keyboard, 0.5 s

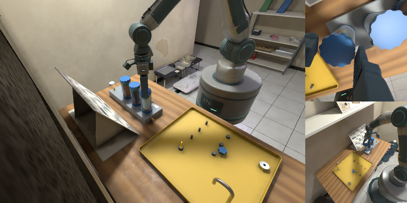R -55 408 603, 0 100 0, -6 0 100, 63. Base. Camera 569, -3 64 77, 100 4 0

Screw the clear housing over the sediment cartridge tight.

> d1 s4 x18
